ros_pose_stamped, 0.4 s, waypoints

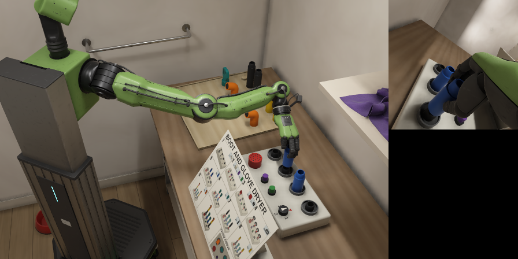R 231 -792 162, -22 -12 -97, -81 -53 25, 30, tips 16 24 124, 24 69 125, 6 68 124, -10 43 56. Base. Camera -831 -908 1187, 68 31 -67, 41 -91 -2
pose: {position: {x: 0.2312, y: -0.7917, z: 0.1618}, orientation: {x: 0.872, y: -0.473, z: -0.067, w: 0.106}}
gripper: {position: 0.0301}
thumb: {thumb_x: 0.0156, thumb_y: 0.0237, thumb_z: 0.1241}
index: {index_x: 0.0240, index_y: 0.0691, index_z: 0.1254}
middle: {middle_x: 0.0062, middle_y: 0.0684, middle_z: 0.1242}
ring: {ring_x: -0.0100, ring_y: 0.0431, ring_z: 0.0557}
base: {forward: 0.0000, left: 0.0000, turn_left: 0.000}

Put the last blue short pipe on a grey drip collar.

pose: {position: {x: 0.2286, y: -0.7907, z: 0.1558}, orientation: {x: 0.871, y: -0.475, z: -0.068, w: 0.106}}
gripper: {position: 0.0158}
thumb: {thumb_x: 0.0209, thumb_y: 0.0626, thumb_z: 0.1071}
index: {index_x: 0.0210, index_y: 0.0468, index_z: 0.1173}
middle: {middle_x: 0.0056, middle_y: 0.0523, middle_z: 0.1182}
ring: {ring_x: -0.0100, ring_y: 0.0436, ring_z: 0.0558}
base: {forward: 0.0000, left: 0.0000, turn_left: -0.001}
